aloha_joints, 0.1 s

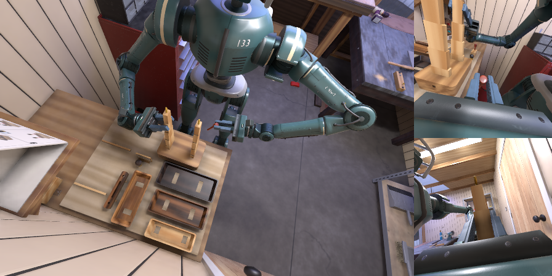R joints 12 39 -29 101 -17 64 -105, 390 -101 241, 1 87 50, 100 -2 0, 31. L joints 83 66 -134 131 -148 -22 14, 263 68 129, 7 -97 -21, -100 -8 0, 16. Torso joints 467. Base. Camera 682 63 828, -44 -2 -90, -30 95 12
[1.444, 1.147, -2.346, 2.284, -2.579, -0.384, 0.249, 0.15, 0.209, 0.679, -0.505, 1.755, -0.301, 1.111, -1.832, 0.29, 0.467, 0.000, 0.000, 0.000]

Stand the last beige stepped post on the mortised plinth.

[1.443, 1.147, -2.346, 2.283, -2.579, -0.384, 0.249, 0.00, 0.211, 0.684, -0.506, 1.759, -0.305, 1.107, -1.828, 0.40, 0.467, 0.000, 0.000, 0.000]
